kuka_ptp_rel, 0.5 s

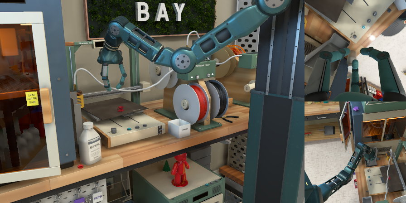R joints 55 49 76 -23 -91 -150, 373 -492 1087, 0 0 -100, 3 100 0, 32, tips 0 -25 152, 21 12 152, -21 12 152. Torso joints 764. Camera 1033 418 1327, -67 -69 -27, -71 70 -2

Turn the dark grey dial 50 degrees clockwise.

PTP_REL {A1 0.01, A2 -0.09, A3 0.12, A4 0.00, A5 -0.02, A6 -0.02}
GRIP(32.3)
SET_torso({t1 -46.0})
